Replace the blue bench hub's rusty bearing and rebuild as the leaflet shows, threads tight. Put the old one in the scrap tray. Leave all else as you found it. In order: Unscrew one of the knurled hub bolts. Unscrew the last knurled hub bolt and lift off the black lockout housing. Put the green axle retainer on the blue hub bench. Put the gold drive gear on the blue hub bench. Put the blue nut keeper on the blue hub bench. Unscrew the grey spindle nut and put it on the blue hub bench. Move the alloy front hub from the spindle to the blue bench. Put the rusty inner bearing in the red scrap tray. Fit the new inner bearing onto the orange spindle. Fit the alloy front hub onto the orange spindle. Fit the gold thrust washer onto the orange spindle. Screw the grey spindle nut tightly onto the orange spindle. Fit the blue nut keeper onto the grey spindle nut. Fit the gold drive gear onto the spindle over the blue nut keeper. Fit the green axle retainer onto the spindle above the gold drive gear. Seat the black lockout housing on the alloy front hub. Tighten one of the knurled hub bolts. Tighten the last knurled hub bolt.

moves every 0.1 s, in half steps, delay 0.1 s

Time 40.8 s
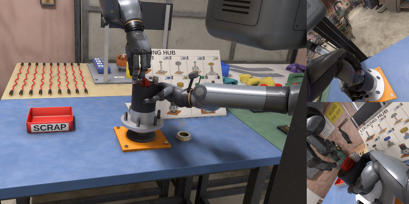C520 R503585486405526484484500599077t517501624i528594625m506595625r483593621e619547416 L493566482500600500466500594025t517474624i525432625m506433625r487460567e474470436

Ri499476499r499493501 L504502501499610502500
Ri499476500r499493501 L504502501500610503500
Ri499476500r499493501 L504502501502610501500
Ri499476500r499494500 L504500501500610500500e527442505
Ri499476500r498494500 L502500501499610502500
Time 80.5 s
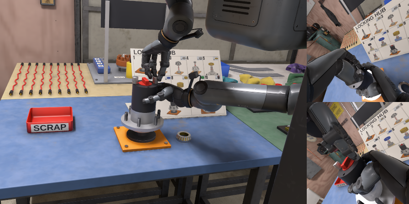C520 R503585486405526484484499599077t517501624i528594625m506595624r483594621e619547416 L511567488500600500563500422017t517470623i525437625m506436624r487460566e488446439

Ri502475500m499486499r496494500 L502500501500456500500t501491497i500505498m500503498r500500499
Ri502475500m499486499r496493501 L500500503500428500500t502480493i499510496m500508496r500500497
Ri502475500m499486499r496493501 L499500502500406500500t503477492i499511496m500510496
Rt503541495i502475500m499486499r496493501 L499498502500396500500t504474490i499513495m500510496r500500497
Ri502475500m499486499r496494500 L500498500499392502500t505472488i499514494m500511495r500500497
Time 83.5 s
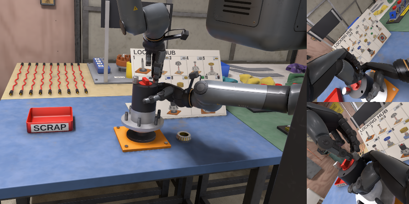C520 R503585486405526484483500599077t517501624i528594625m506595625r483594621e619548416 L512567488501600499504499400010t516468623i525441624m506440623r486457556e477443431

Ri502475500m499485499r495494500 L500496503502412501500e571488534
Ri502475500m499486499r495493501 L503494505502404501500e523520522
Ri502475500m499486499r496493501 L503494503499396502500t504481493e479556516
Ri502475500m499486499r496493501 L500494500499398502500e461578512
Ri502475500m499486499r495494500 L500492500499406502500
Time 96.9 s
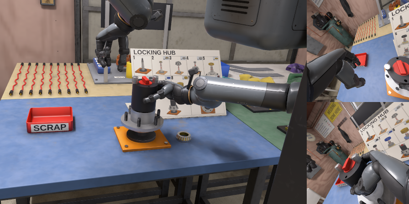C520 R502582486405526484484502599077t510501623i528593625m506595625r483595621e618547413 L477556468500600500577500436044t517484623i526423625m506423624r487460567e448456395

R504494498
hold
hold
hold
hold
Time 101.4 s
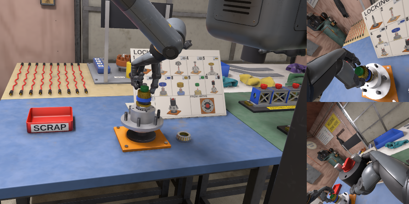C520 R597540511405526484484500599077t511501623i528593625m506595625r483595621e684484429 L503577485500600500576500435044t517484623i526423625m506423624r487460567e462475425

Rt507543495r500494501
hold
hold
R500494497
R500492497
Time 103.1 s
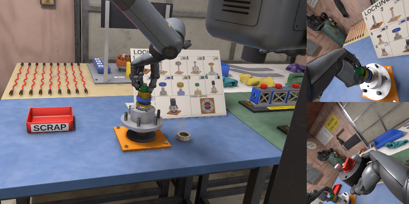C520 R598540512405526484484500599077t510501623i528593625m506595625r483596621e684483429 L503577485500600500576500435030t517477624i526431625m506430625r487460567e462475425

Lt500496500i500501500
Lt500499500i500502500m500501500
Lt501486496i499509497m500508497r500500498
Lt503472490i499516495m500515495r500500497
Lt505463483i498522492m500520492
Lm500519492r500500497
Lr500500497
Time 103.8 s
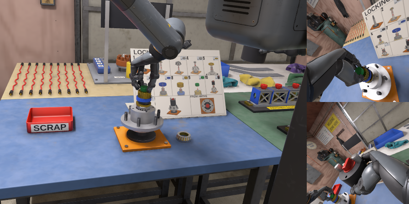C520 R598540512405526484484500599077t510501623i528593625m506595625r483596621e684483429 L503577485500600500576500435025t517473624i525433625m506430624r487460564e462475425

hold
Lr500500497
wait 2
L500494497r500499497
L500488497
L500482497
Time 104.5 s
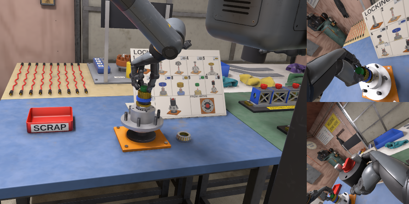C520 R598540512405526484484500599077t510501623i528593625m506595625r483596621e684484429 L503577485500600500576500435024t517472624i525433625m506430625r487459559e462475425

L500476497
L501474498t505467485m500519492r500499499
L498482496t505471487m500511496
L497482497t504478492i499517494m500507498r500499499
L490484497t504479492m500506498
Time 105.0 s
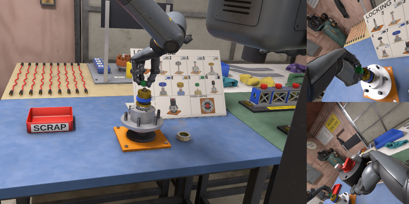C520 R598539511405526484484500599077t510501623i528593625m506595625r483596621e684483429 L503572484500600500576500435017t516468622i525433625m506436622r487458557e461472424

L470500493500496500500
L448518488500492500500e484502479
L427536481500490500500e479508472
L413548476500488500500e476516467
R498494496 L407556477500488500500e477524465
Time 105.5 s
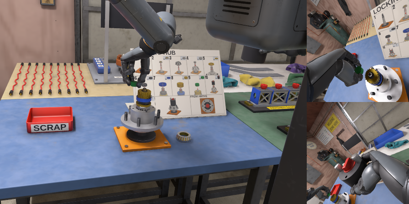C520 R598540512405526484484500599077t510501623i528593625m506595625r483596621e684484429 L492575483500600500579500439018t516469622i525434625m506435623r486457556e457472419

L406558478500488500500e478530464
L406556478500488500500e478544455
L406554478502488501500
L407556477502486501500t505476491i499517494m500508497
L407556477502486501500t506473489i498519494m500509497
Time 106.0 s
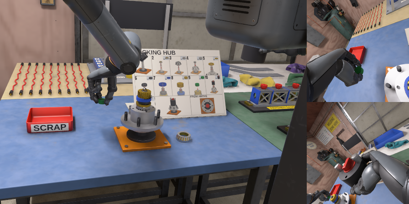C520 R598539512405526484484500599077t510501623i528593625m506595625r483596621e684484428 L467590477500600499586500448018t516469622i525434625m506435623r486457556e451481408

L407554477503488500500t506469486i498521492m500511495e495526481
L409554478501488498500t506468485i498522492m500512495e497536476
L407554480500488500500e501548477
L410556479502488501500m500511496
L428554484502490501500
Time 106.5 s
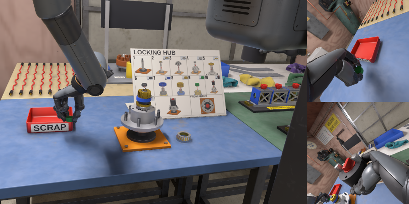C520 R598539511405526484484500599077t509501623i528593625m506595625r483596621e684484428 L441606471500600499591499459017t516468622i525433625m506436623r486457556e450491402

L448552485500492500500
L472548492
L491540498
L500526500
L501514498t506471487m500510496
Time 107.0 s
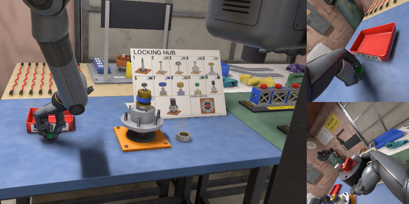C520 R598539511405526484484500599077t509501623i528593625m506595625r483596621e684484428 L429620469501600499593499465017t516468622i525433625m506436623r486457556e454503402

L501506498502500501500t505478492i498518494m500506498
Lt505479492
L500500497
Li499517494
hold
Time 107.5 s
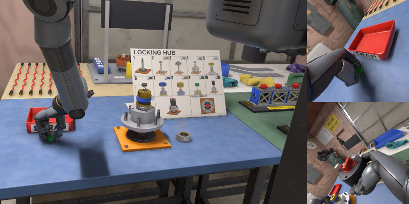C520 R598539511405526484484500599077t509501623i528593625m506595625r483596621e684484428 L429622469500600500593500465018t517469622i525433625m506436623r486457556e455505402

hold
hold
L498502499
hold
Lt504476491i498518494
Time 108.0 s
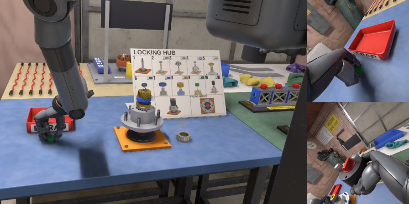C520 R598539511405526484484500599077t509501623i528593625m506595625r483596621e684484428 L429623469500600500594500465018t517469622i525434624m506436623r486457556e455505402

Lt504477492
Lt504476491
L501502498t505471488i498521493m500509497
L501506498t506467485i498523492m500511496
L501508498
L501500498m500510496
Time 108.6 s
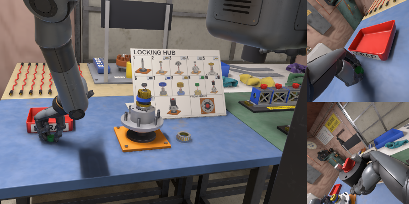C520 R598539511405526484484500599077t509501623i528593625m506595625r483596621e684484428 L429623469499600500594501465017t517469622i525434624m506437623r486457556e456505402

Rr500495500
hold
L498500499
hold
Rr501493501
Lt503480493i499514496m500506498
Lt501496499i500503499m500501499
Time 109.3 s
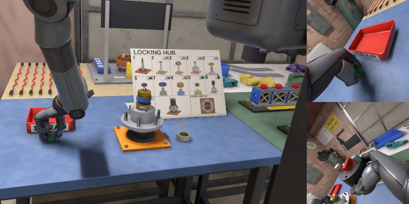C520 R598539511405526484484500599077t509501623i528593625m506595625r483596621e684484428 L429622469500600500593500465017t517469622i525434625m506436623r486457556e455505402

Lt500501500i500499500m500499500
Lt500501500i500498500m500499500
Lt500501500i500498500m500498500
Lt500501500i500497500m500497500
Lt500508500i501492500m500492500r500501503
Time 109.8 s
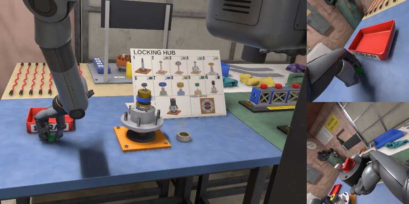C520 R598539511405526484484500599077t509501623i528593625m506595625r483596621e684484428 L429622469500600500593500465022t516472623i525432625m506435623r486457556e455505402

Lt500516500i501486500m500486501r500501505
Lt500519501i502479499m500482501r500500506
Li502479499m500487501r500501505
Li501489499r500501505
Lt500503500i500501500m500497500r500501504
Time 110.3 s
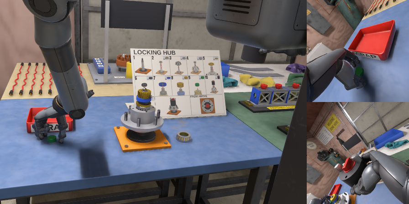C520 R598539511405526484484500599077t509501623i528593625m506595625r483596621e684484428 L429622469500600500593500465059t516489624i527411624m506417624r487458562e455505402

Li499507501m500497500r500501503
hold
Lm500499500
Rt510542495r500494500 L501498498
L501494498
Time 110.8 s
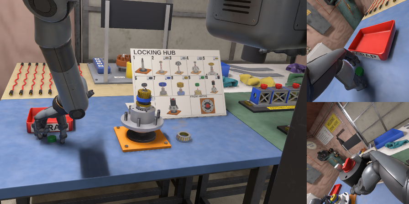C520 R598539511405526484484500599077t509501623i528593625m506595625r483596621e684484428 L429622469500600500594500465062t516492624i527414625m506413624r487460566e455505402

L498486499
L498476499m500501500
L500458497
L501446498
Rt507542495i498475499r501494501 L504442501e481452492
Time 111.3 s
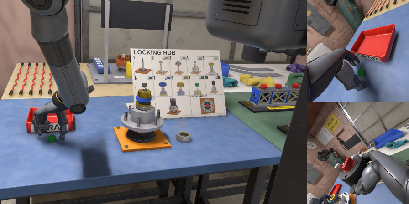C520 R598540511405526484484500599077t511501623i528593625m506595625r483595621e684484428 L429617469500600500594500465062t516492624i527414625m506414624r487460566e453501400

L510442501e482452493
L519446503e487458494
L535452506498502499500
L552456510500508500500
L571460512500512500500
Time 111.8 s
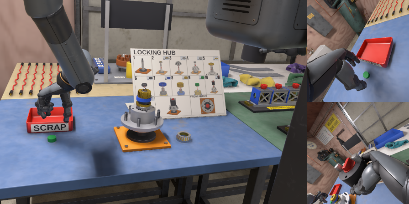C520 R598539511405526484484500599077t510501623i528593625m506595625r483596621e684484428 L432603470500600500593500464062t516492624i527414625m506414624r487460566e448489398

L587458518500514500500e500478513
L595458520500514500500e503480521
L601458520500514500500e507484526
L601458520498514499500e508486528
L601458520498514499500e510488529
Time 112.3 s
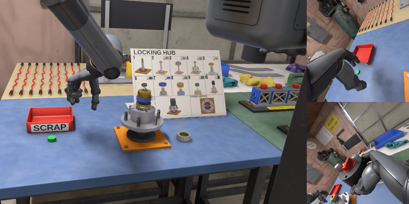C520 R598539511405526484484500599077t510501623i528593625m506595625r483596621e684484428 L455592475499600500589501454062t516492624i527414625m506414624r487460566e449483401

L598458520500514500500e513490534
L600460518500514500500e518492541
L598460520500514500500e521492544
L598458520498514499500e522494542
L591464516498512499500e523496541
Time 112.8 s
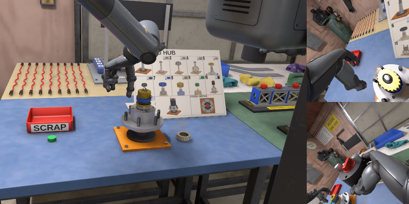C520 R598539511405526484484500599077t510501623i528593625m506595625r483596621e684484428 L482580480499600500582500442062t516492624i527414625m506414624r487460566e453481411

L575476513501510498500e525498539
L552496510501508498500e519508527
L526524503e516520518
L507540501
L500536497
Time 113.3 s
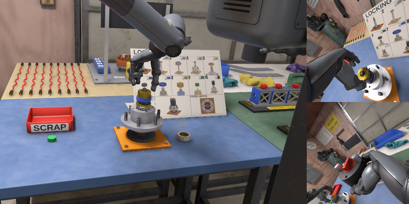C520 R598539511405526484484500599077t510501623i528593625m506595625r483596621e684484428 L503576485500600500576500435062t516492624i527414625m506414624r487460566e459482420

L498522496
L498510496
L500502497
hold
hold
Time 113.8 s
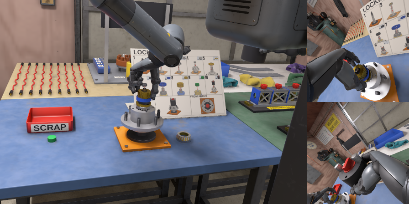C520 R598539511405526484484500599077t510501623i528593625m506595625r483596621e684484428 L503582485500600500576500435062t516492624i527414625m506414624r487460566e460486421

Lt501497500i500502500m500503500
Lt501495500i500504500m500505500
Li500504500m500505500
Lt500495500i500505500m500505500
Lt500496500i500505500m500505500
Lt500496500i500505500m500505500
Lt500496500i500505500m500505500
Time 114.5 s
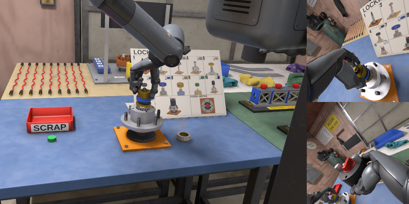C520 R598539511405526484484500599077t510501623i528593625m506595625r483596621e684484428 L503582485500600500576500435049t517486624i527420625m506421624r487460566e460486421

Lt500496500i500505500m500505500
Lt500496500i499506500m500505500
Lt499500500i499506500m500505500
Lt500499500i500501500m500501500
Lt500492499i500503499m500502499r500500499
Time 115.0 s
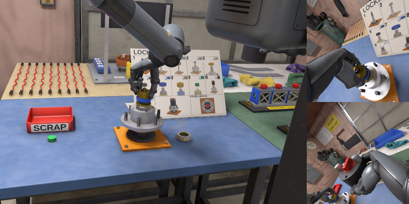C520 R598539511405526484484500599077t510501623i528593625m506595625r483596621e684484428 L503582485500600500576500435040t517483624i526427625m506427625r487460566e460486421

Lt501485497i500505498m500505498r500500497
Lt501481496i499508498m500507497
L500498497t501483497r500500497
L500488497t501483497i499509499m500509498r500500497
L498476499
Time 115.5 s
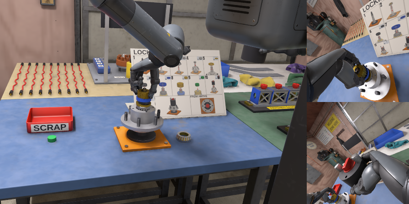C520 R598539511405526484484500599077t510501623i528593625m506595625r483596621e684484428 L503582485500600500576500435038t517481623i526427624m506427624r487460563e460486421

L498456499t502483497r500500497
L497440495i499509498r500500497e490460494
L480450478
L456476456
L436502436r500499498
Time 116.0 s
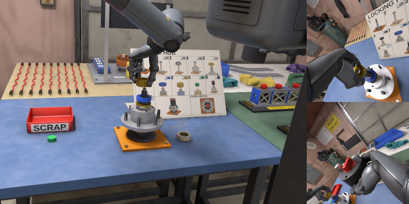C520 R598540512405526484484500599077t510501623i528593625m506595625r483596621e684484428 L500571482500600500576500435037t517481623i526427625m506428625r487460559e456479418

L425518424e462490424
L422524422e466486419
L422524422r500499499e470486417
L422524422e475486411
L424522423e482488406
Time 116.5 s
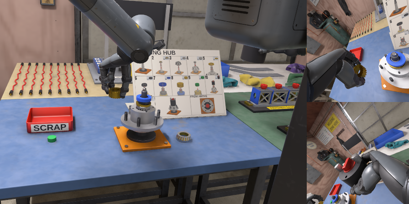C520 R597540511405526484484500599077t510501623i528593625m506595625r483596621e684484428 L481575464500600500576500435037t517481623i526427625m506428625r487459557e446475396

L424524423e487500398
L422526422e498504399
L421528423e505502407
L427534428e507502423
L441542440e507508451
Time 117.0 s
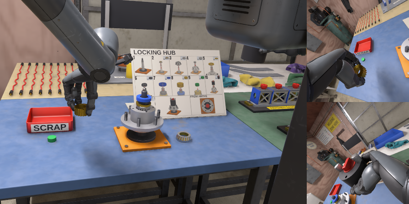C520 R598539511405526484484500599077t510501623i528593625m506595625r483596621e684484428 L460582444500600500576499435037t517481623i526427625m506428625r487458557e444474369

L456552456e503516484
L470562470
L481570482499500502500
L489572491
L495572493
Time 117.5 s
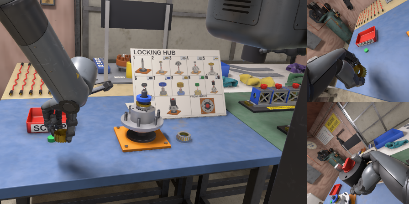C520 R598540511405526484484500599077t510501623i528593625m506595625r483596621e684484428 L449600433500600499576499435037t517481623i526427625m506428625r487458557e445480365

L498572496e505554528
L500570497e508554528
L501558498e509546523
L501542498e508534515
L500526500e506522508
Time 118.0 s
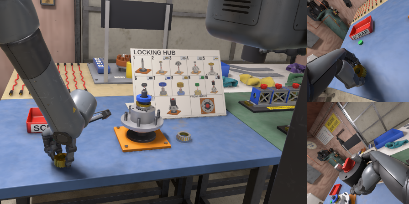C520 R598539511405526484484500599077t510501623i528593625m506595625r483596621e684484428 L449619432500600499576500435037t517481623i526427625m506428625r487458557e447495372

L500514497e503512505
L500504497
hold
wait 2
L500502497
L498506499
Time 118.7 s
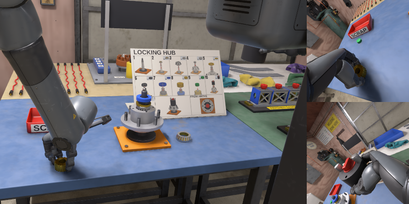C520 R598539511405526484484500599077t510501623i528593625m506595625r483596621e684484428 L449622432500600499576500435037t517481623i526427625m506428625r487458557e447498373

L500498497
hold
hold
hold
hold
hold
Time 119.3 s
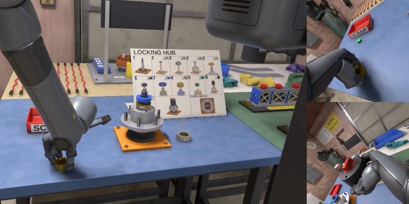C520 R598539511405526484484500599077t510501623i528593625m506595625r483596621e684484428 L449622432500600499576500435037t517482623i526427625m506428625r487458557e447498373

L498498499t502485498i499507499m500507498r500499500
Lt501494499i500503499m500503499
L498490499t500501500i500499500m500499500r500501500
L501480498i500499500r500501500
L503464500t500501500i500498500m500498500
L505452504t500502500i500498500m500498500
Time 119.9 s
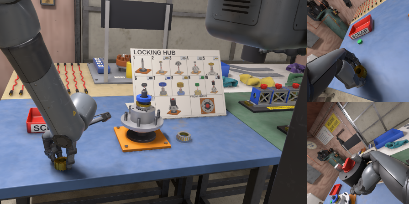C520 R598539511405526484484500599077t510501623i528593625m506595625r483596621e684484428 L448620432500600499576500435041t517484624i526426625m506426625r487458557e447497372

L517454514t500504500i500495500m500494500r500500502
L531460529t500509500i501490500m500489500r500501505e494478513
L548458545t500511500i501488500m500487500r500501505e495486527
L559454557t500508500r500501506e497492534
L565452560r500500505e499496541
